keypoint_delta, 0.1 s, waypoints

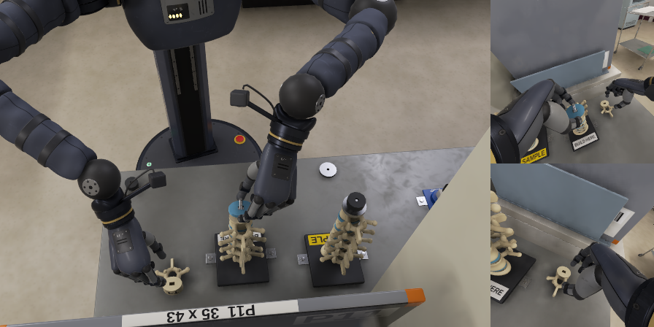R -161 849 333, 34 94 4, 12 0 -99, 24, tips 15 20 124, 15 74 125, 7 43 74, -10 41 66, -22 39 59. L -1 700 388, -45 89 -3, -6 0 100, 16, tips 15 -24 124, 15 -67 126, 7 -44 68, -10 -41 60, -21 -41 54. Base. Camera 926, 1 82 57, 100 -1 0

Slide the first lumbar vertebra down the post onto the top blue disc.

R502502498501500496499500504t500501500i500499500m500500499r500500500l500500500 L500504500501500485499500515t500495499i501506499m500500500r500500500l500500500 B500500500
